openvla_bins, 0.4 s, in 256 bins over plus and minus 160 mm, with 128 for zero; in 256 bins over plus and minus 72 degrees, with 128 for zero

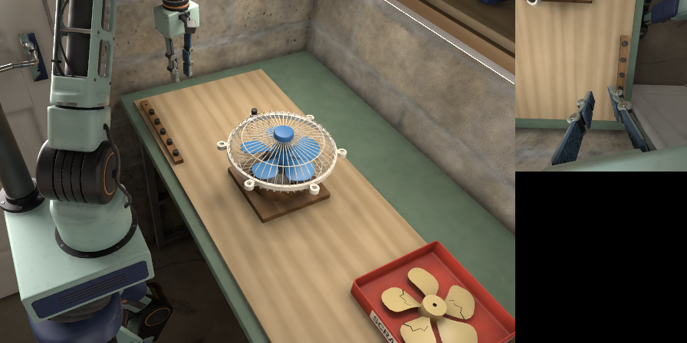R -205 -269 1256, -5 71 70, -70 47 -53, 30. Base. Camera 913, 5 -71 -70

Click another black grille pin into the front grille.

69 137 172 129 120 120 56 128 128 128
